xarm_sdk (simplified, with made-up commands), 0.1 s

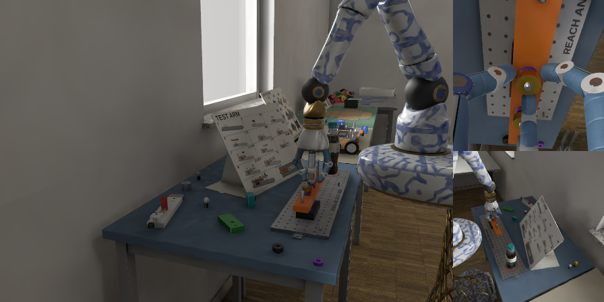R 344 174 103, 0 0 -100, -92 38 0, 31, tips 0 -24 146, 20 11 146, -20 12 147. Base. Camera 154 1239 445, 38 -89 -24, -92 -39 -2
arm.set_servo_cartesian([343.6, 174.4, 103.4, -180.0, 0.0, -112.6])
arm.set_gripper_position(185)
arm.move_thumb(0.0, -23.6, 146.5)
arm.move_index(20.5, 11.4, 146.3)
arm.move_middle(-19.9, 12.2, 146.6)
base.move(0.0, 0.0, 0.0)

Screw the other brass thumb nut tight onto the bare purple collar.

arm.set_servo_cartesian([343.8, 174.5, 102.7, -180.0, 0.0, -112.8])
arm.set_gripper_position(181)
arm.move_thumb(0.0, -22.6, 146.4)
arm.move_index(19.5, 10.9, 146.3)
arm.move_middle(-18.9, 11.3, 146.5)
base.move(-0.1, 0.1, 0.0)
